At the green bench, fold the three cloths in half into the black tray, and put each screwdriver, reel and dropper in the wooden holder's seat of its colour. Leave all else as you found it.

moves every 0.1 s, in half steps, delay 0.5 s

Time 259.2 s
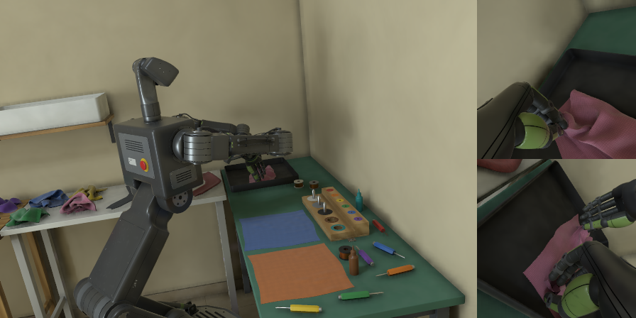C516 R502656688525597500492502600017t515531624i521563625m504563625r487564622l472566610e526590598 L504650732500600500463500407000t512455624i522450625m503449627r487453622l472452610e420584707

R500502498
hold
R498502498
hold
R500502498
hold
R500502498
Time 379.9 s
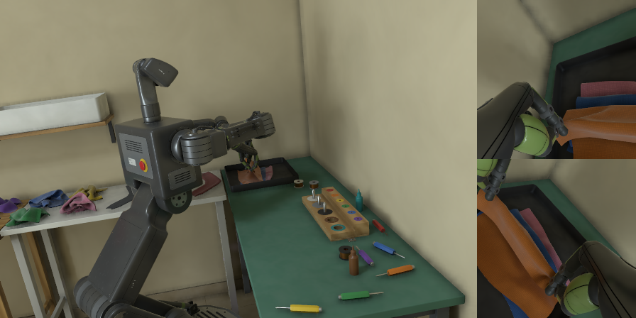C516 R492642694493600504589505545000t511550617i520538621m504562623r487547621l472549609e512576615 L492642743504600495416501446000t511449617i520461621m504438623r488453621l472451610e396589716

R486504496
L496500498
L500498498
hold
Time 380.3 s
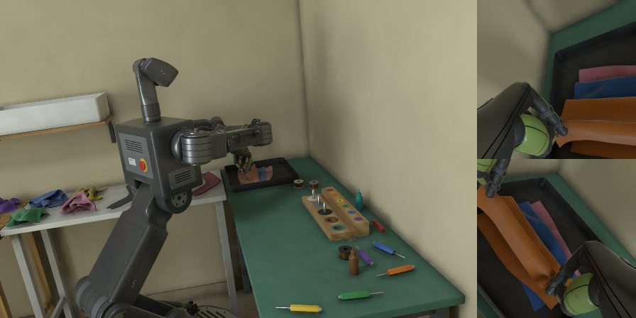C516 R485644693489599502589509545000t511550617i520538621m504562623r487547621l472549609e510584617 L485643743501600492416497446000t511449617i520461621m504438623r488453621l472451610e390589717

hold
hold
hold
hold
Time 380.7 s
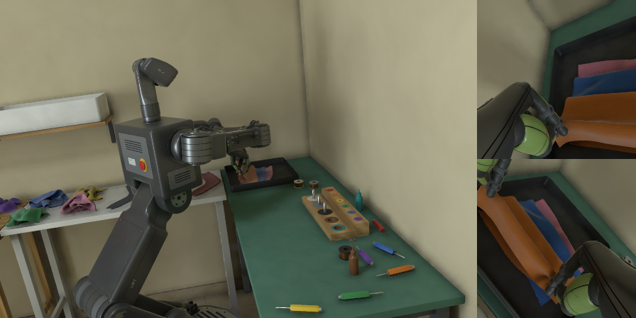C516 R482645693489599502589509545000t511550617i520538621m504562623r487547621l472549609e508585618 L482644743501600492416497446000t511449617i520461621m504438623r488453621l472451610e388589717

R502508498 L500506498
R502516498e498524496 L502516498
R504518498e498532494 L506518496
R510514498e500524494 L510514496
R514510498e502516494 L514512498
R516508498e504508494 L516508498
R516506500504498496500 L516506498502500498500
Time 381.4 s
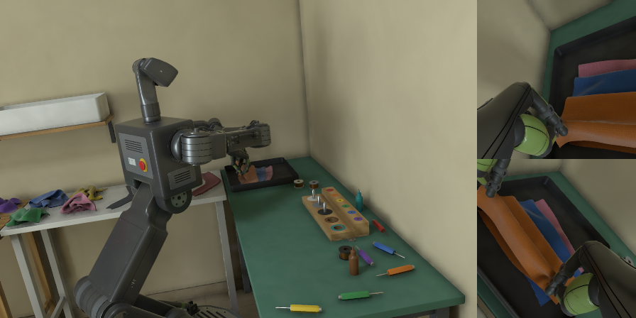C516 R482646693489599502589509545000t511550617i520538621m504562623r487547621l472549609e508586618 L482645743501600492416497446000t511449617i520461621m504438623r488453621l472451610e388589717

R516504498506498492500 L516504496504500496500
R516502498504500494500 L516504496504500496500
R518502498 L518502498502500496500
R518504498500500498500 L518504498
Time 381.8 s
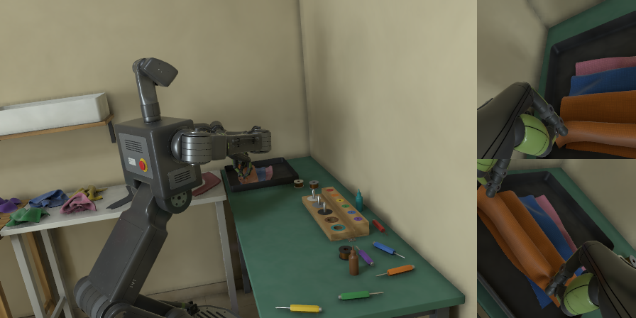C516 R484649693489599502589509545000t511550617i520538621m504562623r487547621l472549609e508591617 L485649743501600492416496446000t511449617i520461621m504438623r488453621l472451610e390591716

R516502498e504488500 L516502498
R510500498i498488493
hold
hold
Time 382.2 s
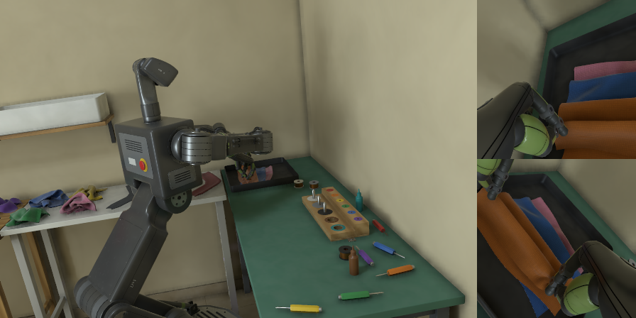C516 R488651693493600504589504545000t511550617i520538621m504562623r487547621l472549609e510592615 L488650743503600494416499446000t511449617i520461621m504438623r488453621l472451610e393592716

hold
hold
R496498498500500502500 L496498496496500502500
R490498496498500506500 L492498496494500504500
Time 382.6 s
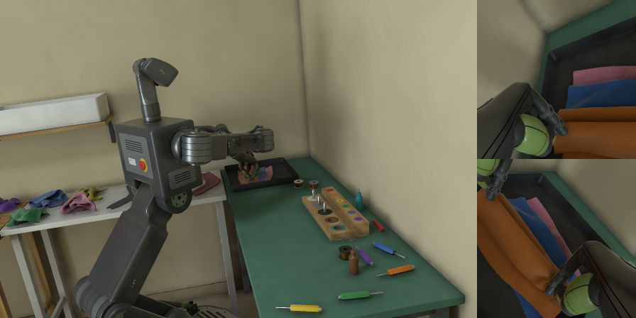C516 R492652693494600504589504545000t511550617i520539621m504562623r487547621l472549609e511590615 L492652744504600494416500446000t511449617i520461621m504438623r488453621l472451610e396593715

R488500496498500506500 L490498498494500504500
R490500496498500504500 L488500498494500502500
R490500496498500504500 L488500498
R488500496 L488500496498500502500
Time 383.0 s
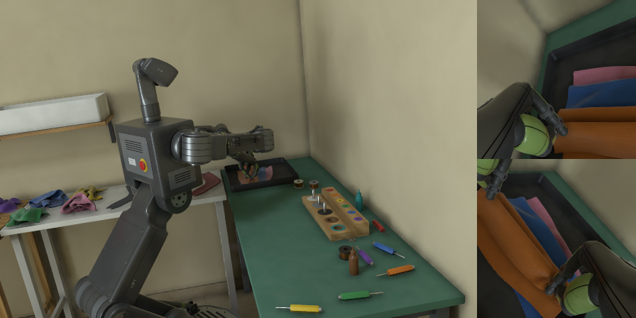C516 R491652693494600504589504545000t511550617i520539621m504562623r487547621l472549609e511590615 L491651743504600494416500446000t511449617i520461621m504438623r488453621l472451610e396593715

R488500496 L490498496
R490500496 L490498496
R490500496 L488500496
R488500496 L488500496
